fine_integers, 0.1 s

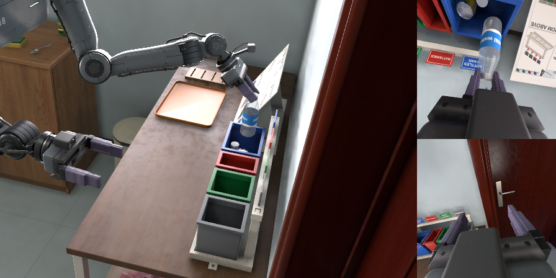R 438 -246 1168, 100 0 -4, 0 -100 0, 94. L 649 356 1064, 70 4 -71, -6 100 0, 28. Base. Camera 800 -904 1797, -18 79 -59, 96 28 9
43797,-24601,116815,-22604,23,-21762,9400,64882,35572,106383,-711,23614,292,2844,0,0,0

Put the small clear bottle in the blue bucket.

43805,-24625,116831,-22603,16,-21765,9400,64840,35880,101350,-687,23597,277,2306,12,-2,-1
